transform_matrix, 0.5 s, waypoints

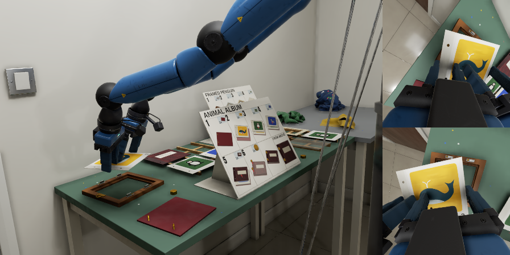R 705 -4 139, 36 5 -93, -7 -99 -8, 94. L 712 104 139, 24 -25 -94, -7 -97 24, 34. Base. Camera 278 937 433, 20 -96 -21, -98 -20 -5
right matrix: 0.929 -0.074 0.363 0.705 -0.098 -0.994 0.049 -0.004 0.358 -0.081 -0.930 0.139; gripper: 0.094
left matrix: 0.969 -0.069 0.236 0.712 -0.007 -0.967 -0.253 0.104 0.246 0.244 -0.938 0.139; gripper: 0.034
base: 0.000 0.000 0.000

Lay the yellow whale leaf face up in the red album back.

right matrix: 0.928 -0.069 0.365 0.706 -0.096 -0.994 0.057 0.002 0.359 -0.088 -0.929 0.140
left matrix: 0.969 -0.070 0.235 0.712 -0.004 -0.964 -0.266 0.104 0.245 0.257 -0.935 0.139; gripper: 0.033
base: 0.000 0.001 0.001
